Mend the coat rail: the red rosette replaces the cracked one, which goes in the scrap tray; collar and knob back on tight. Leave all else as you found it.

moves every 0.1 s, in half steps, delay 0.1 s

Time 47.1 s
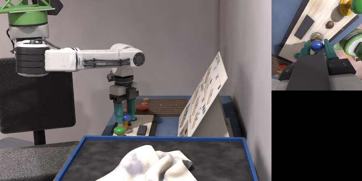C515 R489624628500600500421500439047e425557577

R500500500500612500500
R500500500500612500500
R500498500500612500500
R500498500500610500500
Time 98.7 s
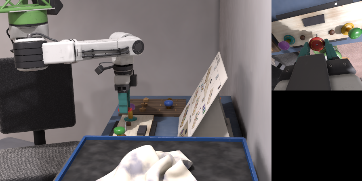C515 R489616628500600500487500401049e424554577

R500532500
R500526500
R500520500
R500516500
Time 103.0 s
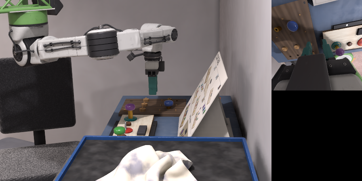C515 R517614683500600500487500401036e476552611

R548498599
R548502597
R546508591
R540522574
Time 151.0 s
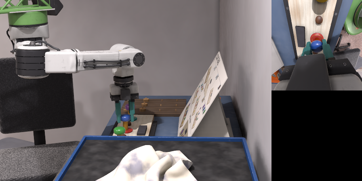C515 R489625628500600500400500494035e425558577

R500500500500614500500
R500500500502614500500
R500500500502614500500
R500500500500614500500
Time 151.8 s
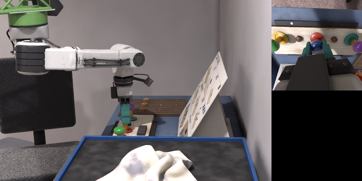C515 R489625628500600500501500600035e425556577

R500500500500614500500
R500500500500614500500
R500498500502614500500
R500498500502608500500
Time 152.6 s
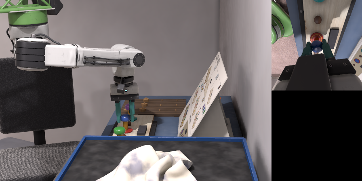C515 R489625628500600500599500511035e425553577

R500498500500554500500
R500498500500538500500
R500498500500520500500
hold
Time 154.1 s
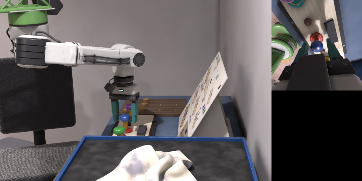C515 R489624628500600500593500464060e425551578

R500468500
R500448500
R500430500
R500416498
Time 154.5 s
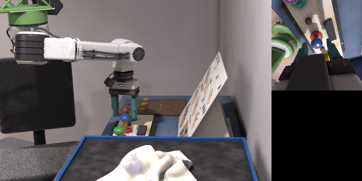C515 R489618628500600500593500464060e424548578

R500408498
R498414500
R499426502
R500446500e496480507
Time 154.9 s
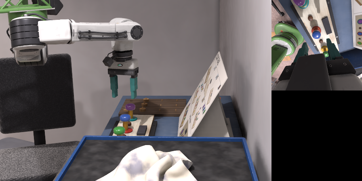C515 R489601628500600500593500464060e422538580

R500464500
R500482500
hold
hold
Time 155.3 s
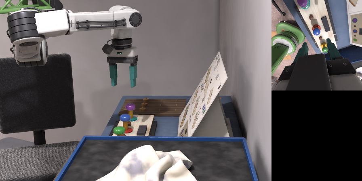C515 R489592628500600500593500464060e421534581

hold
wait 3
R500502500
hold
R500500500
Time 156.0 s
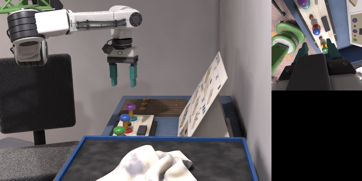C515 R489592628500600500593500464060e421534581

hold
hold
hold
hold
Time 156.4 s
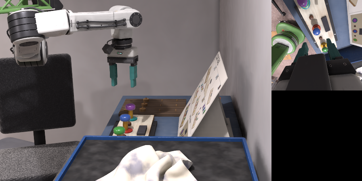C515 R489592628500600500593500464060e421534581

hold
hold
hold
hold
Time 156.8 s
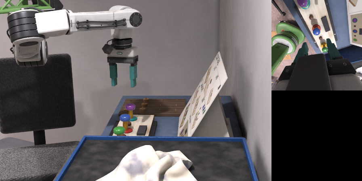C515 R489592628500600500593500464060e421534581

done
